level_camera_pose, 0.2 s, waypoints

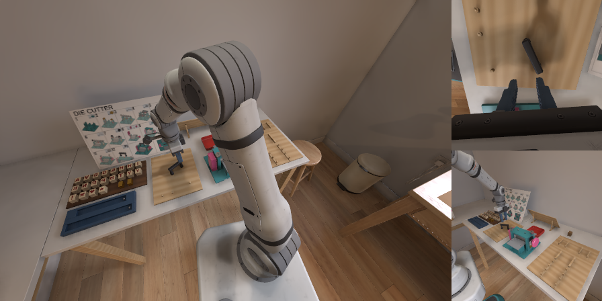R -217 543 439, 1 100 0, -48 1 88, 30. Base. Camera 657, 0 75 66, 100 0 0
R446636360501600500452501588030 B500500500

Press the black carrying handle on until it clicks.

R440638360500600500438500579030
